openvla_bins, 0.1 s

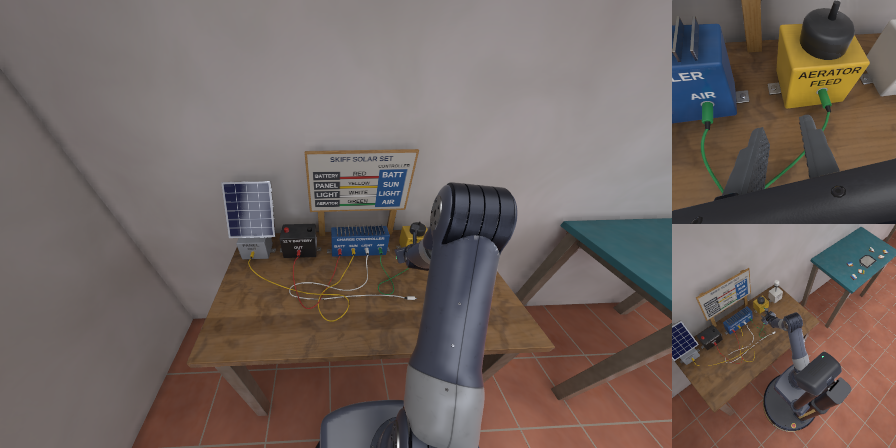R 282 102 875, 18 2 98, 95 -26 -17, 31. Base. Camera 755, 0 -78 -62

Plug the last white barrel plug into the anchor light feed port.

128 128 128 128 128 128 71 128 126 128
